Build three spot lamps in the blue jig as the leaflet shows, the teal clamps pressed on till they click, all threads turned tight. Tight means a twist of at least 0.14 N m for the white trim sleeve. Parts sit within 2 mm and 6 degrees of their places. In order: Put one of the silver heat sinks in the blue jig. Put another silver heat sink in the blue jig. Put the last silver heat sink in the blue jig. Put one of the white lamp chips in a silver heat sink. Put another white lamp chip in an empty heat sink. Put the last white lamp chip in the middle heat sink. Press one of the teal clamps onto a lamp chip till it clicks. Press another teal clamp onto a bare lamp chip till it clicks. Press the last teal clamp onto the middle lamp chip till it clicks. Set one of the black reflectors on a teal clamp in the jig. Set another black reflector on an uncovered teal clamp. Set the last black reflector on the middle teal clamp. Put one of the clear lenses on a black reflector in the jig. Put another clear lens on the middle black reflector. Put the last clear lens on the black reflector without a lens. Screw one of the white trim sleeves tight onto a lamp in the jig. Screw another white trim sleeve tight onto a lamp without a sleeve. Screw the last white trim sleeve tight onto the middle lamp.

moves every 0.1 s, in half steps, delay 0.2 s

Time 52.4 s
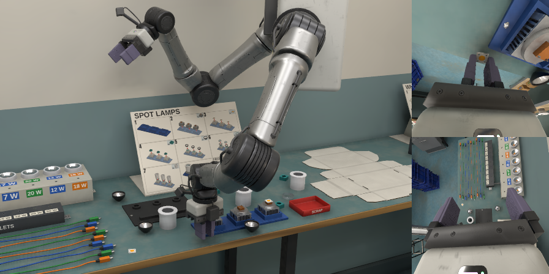C518 R436564634433560456451510587094e501600693 L504678573500600500581500559019e527596503

L532484576500530500500
L526498565500524500500e476530546
L515508539499514498500
L505512515
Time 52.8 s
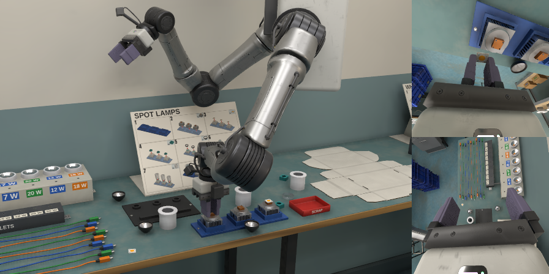C518 R436564635433560456451510587094e501600693 L508668585500600500588500547019e524599508

L501508502
L502504499
hold
hold
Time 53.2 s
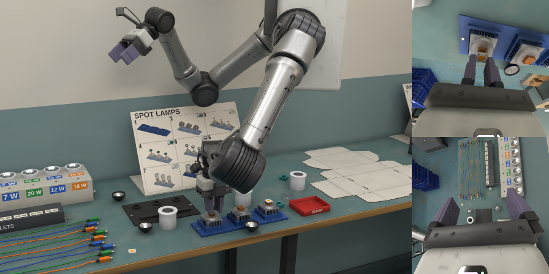C518 R436564635433560456451510587094e501600693 L510670590500600499591500541019e521602512

L500502500
L500504500
L500508500
L500510500
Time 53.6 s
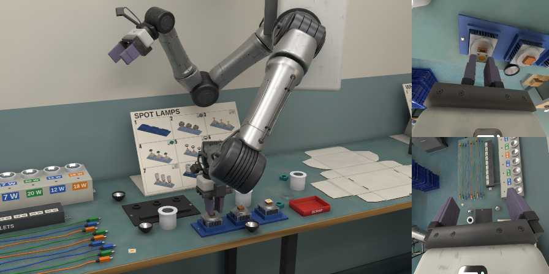C518 R436564635433560456451510587094e501600693 L510670590500600500591500541019e522602513

L500512500
L500510500
L500506500
hold
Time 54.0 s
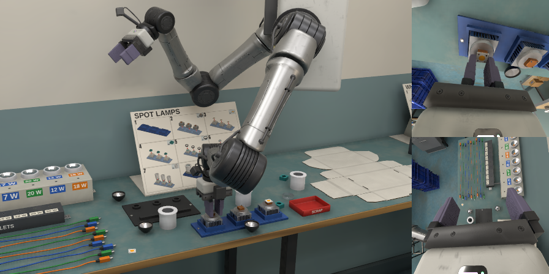C518 R436564635433560456451510587094e501600693 L510672590500600500591500541019e522603513

hold
L500502500500500500514
hold
hold
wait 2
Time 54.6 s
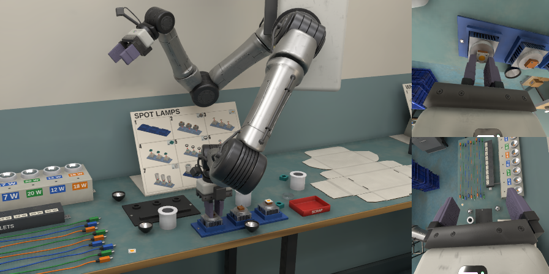C518 R436564635433560456451510587094e501600693 L510673590500600500591500541027e522603513

hold
L495490498500502500500
L485472492
L461468480501506502500
